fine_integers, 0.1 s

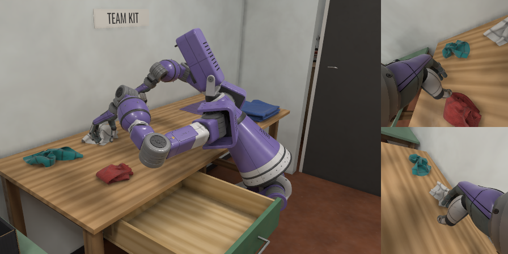R 513 -60 984, 1 0 -100, 99 12 0, 31, tips 15 24 124, 21 70 125, 4 70 125, -12 70 122. L 533 269 954, 0 1 -100, -99 -12 0, 36, tips 15 -22 124, 21 -73 125, 4 -72 125, -12 -73 122. Base. Camera -69 1446 1491, 19 -92 -35, -98 -21 3
51318,-6043,98360,20763,23495,19,3141,1534,2362,12404,2085,6966,12531,425,7039,12502,-1249,7019,12185,53330,26908,95352,-23482,20826,81,3589,1505,-2158,12435,2102,-7255,12496,417,-7239,12526,-1238,-7280,12157,0,0,0

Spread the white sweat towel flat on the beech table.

51214,-6342,98360,20765,23496,18,3153,1519,2366,12407,2088,6961,12533,428,7022,12496,-1247,7036,12189,53623,26304,95252,-23299,21030,80,2975,1505,-2658,12435,2102,-6855,12496,417,-6739,12526,-1238,-6780,12157,-11,-11,-1
